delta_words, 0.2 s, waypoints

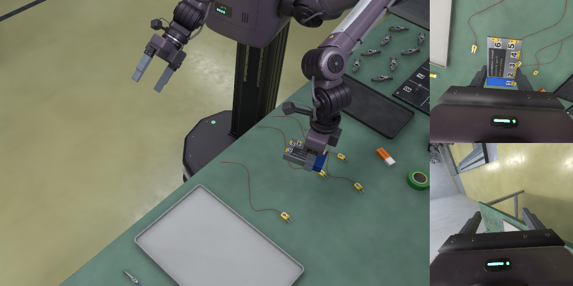R -162 851 922, -52 63 -58, 46 78 43, 92. L 265 909 719, -1 100 0, 42 0 91, 60. Camera 1059, 2 77 64, 100 -2 0

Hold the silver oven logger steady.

R right 29 down 1 near 14 tipnear 2 ccw 12 tipleft 9 L left 8 up 11 away 8 cw 11 close 21
